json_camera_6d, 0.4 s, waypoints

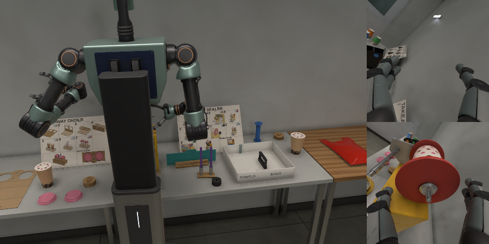R -185 -31 1681, -95 22 21, -11 -90 42, 126, tips 0 -81 142, 12 80 143, -12 78 144. L -765 -194 1580, -98 -14 14, 18 -94 30, 115, tips 0 67 145, 12 -65 147, -12 -65 147. Base. Camera 1760, -3 -91 -42
{"right": {"position": [-0.185, -0.031, 1.681], "rotation": [-0.279, -0.381, -0.881, -0.115, -0.898, 0.425], "gripper": 0.126, "thumb": [0.000, -0.081, 0.142], "index": [0.012, 0.080, 0.143], "middle": [-0.012, 0.078, 0.144]}, "left": {"position": [-0.765, -0.194, 1.580], "rotation": [-0.094, -0.317, -0.944, 0.176, -0.939, 0.297], "gripper": 0.115, "thumb": [0.000, 0.067, 0.145], "index": [0.012, -0.065, 0.147], "middle": [-0.012, -0.065, 0.147]}, "base": [0.000, 0.000, 0.000]}

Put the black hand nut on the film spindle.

{"right": {"position": [-0.149, -0.038, 1.673], "rotation": [-0.288, -0.374, -0.882, -0.123, -0.899, 0.421], "gripper": 0.126, "thumb": [0.000, -0.082, 0.142], "index": [0.012, 0.080, 0.143], "middle": [-0.012, 0.080, 0.144]}, "left": {"position": [-0.764, -0.194, 1.580], "rotation": [-0.094, -0.317, -0.944, 0.176, -0.938, 0.298], "gripper": 0.115, "thumb": [0.000, 0.066, 0.145], "index": [0.012, -0.065, 0.147], "middle": [-0.012, -0.066, 0.146]}, "base": [0.000, 0.000, 0.000]}
